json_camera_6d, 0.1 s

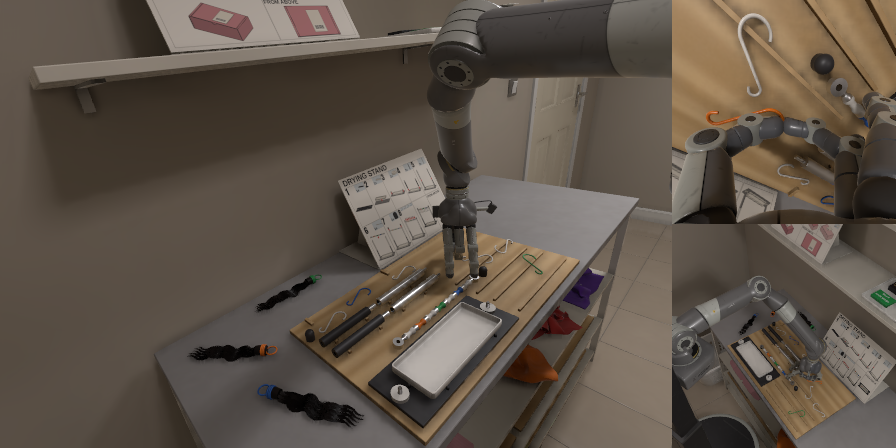R 347 91 1001, 11 94 32, -18 34 -92, 0, tips 0 -12 158, 30 100 174, 0 8 160, -30 100 174. Base. Camera 588, -12 -90 -42
{"arm": {"position": [0.347, 0.091, 1.001], "rotation": [0.978, -0.039, -0.205, -0.180, 0.338, -0.924], "gripper": 0.000, "thumb": [0.000, -0.012, 0.158], "index": [0.030, 0.100, 0.174], "middle": [0.000, 0.008, 0.160], "ring": [-0.030, 0.100, 0.174]}, "base": [0.000, 0.000, 0.000]}

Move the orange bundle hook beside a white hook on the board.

{"arm": {"position": [0.345, 0.108, 1.002], "rotation": [0.979, -0.033, -0.202, -0.179, 0.345, -0.921], "gripper": 0.000, "thumb": [0.000, -0.010, 0.156], "index": [0.030, 0.101, 0.173], "middle": [0.000, 0.004, 0.158], "ring": [-0.030, 0.100, 0.174]}, "base": [0.000, 0.000, 0.000]}
